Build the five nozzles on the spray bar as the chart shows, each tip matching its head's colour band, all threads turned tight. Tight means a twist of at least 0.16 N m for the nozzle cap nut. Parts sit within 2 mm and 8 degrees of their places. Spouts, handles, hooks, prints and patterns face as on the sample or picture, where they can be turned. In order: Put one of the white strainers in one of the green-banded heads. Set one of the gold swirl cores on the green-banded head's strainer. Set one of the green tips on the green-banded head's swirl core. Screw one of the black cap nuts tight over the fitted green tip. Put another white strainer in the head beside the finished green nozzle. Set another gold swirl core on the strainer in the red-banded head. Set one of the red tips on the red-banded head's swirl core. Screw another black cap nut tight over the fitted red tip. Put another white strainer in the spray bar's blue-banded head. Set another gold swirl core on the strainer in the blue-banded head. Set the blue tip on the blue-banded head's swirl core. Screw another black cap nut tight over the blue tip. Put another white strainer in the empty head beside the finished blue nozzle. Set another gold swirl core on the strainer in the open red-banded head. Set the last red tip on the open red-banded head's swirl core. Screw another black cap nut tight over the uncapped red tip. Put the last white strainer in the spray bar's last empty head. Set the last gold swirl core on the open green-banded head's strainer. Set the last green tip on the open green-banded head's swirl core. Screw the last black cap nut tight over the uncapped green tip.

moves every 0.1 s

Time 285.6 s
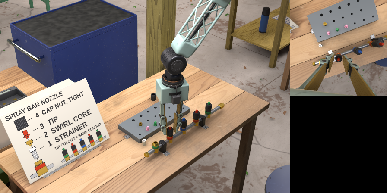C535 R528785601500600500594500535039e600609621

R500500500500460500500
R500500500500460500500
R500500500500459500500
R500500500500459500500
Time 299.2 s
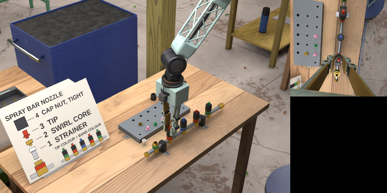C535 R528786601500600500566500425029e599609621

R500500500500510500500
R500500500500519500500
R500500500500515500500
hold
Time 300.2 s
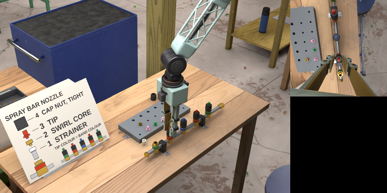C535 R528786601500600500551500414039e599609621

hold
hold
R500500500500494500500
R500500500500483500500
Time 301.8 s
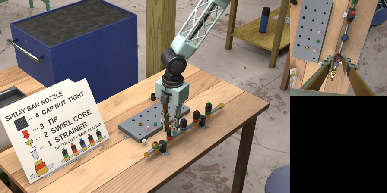C535 R528786601500600500579500439029e599609621

R500500500500506500500
R500500500500517500500
R500500500500519500500
R500500500500511500500
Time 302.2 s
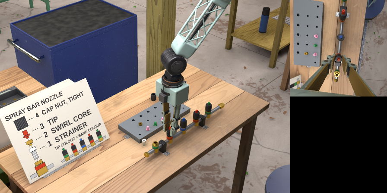C535 R528786601500600500565500424029e599609621

hold
hold
R500500500500500500510
hold
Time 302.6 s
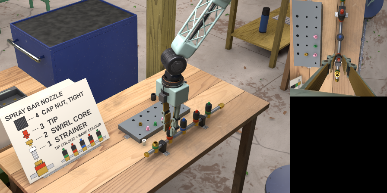C535 R528786601500600500565500424032e599609621

hold
hold
R500500500500498500500
R500500500500488500500
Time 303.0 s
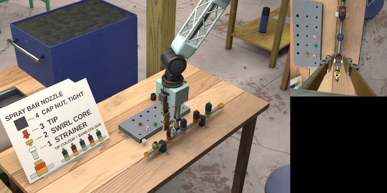C535 R528786601500600500567500426039e599609621

R500500500500477500500
R500500500500470500500
R500500500500468500500
R500500500500470500500
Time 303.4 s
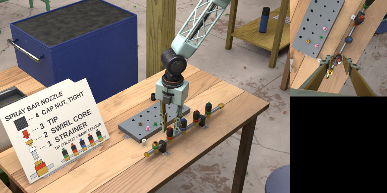C535 R528786601500600500592500462039e599609621

R500500500500476500500
R500500500500486500500
hold
hold
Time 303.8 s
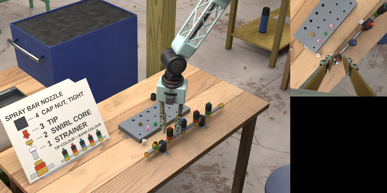C535 R528786601500600500598500478039e599609621

R500500500500500500481
hold
hold
hold
hold
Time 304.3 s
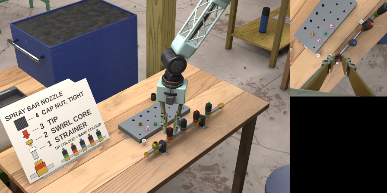C535 R528786601500600500598500479029e599609621

hold
R500500500500502500500
R500500500500512500500
R500500500500523500500
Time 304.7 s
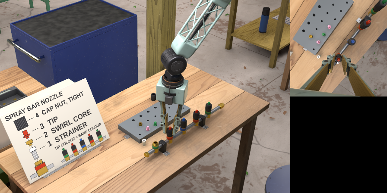C535 R528786601500600500594500467029e599609621

R500500500500530500500
R500500500500532500500
R500500500500530500500
R500500500500524500500
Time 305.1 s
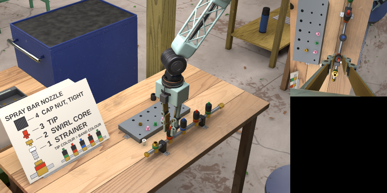C535 R528786601500600500571500429029e599609621

R500500500500514500500
hold
hold
R500500500500501500513
hold
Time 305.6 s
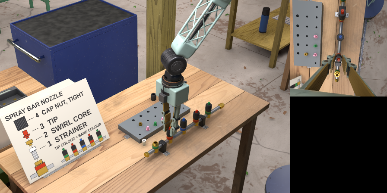C535 R528786601500600500565500424029e599609621

hold
hold
hold
hold
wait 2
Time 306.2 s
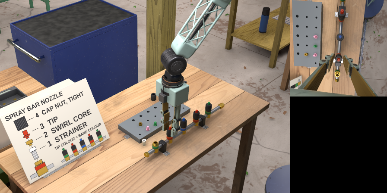C535 R528786601500600500565500424042e599609621

R500491500
R500481500500498500500
R498469500500488500500
R493467500500478500488
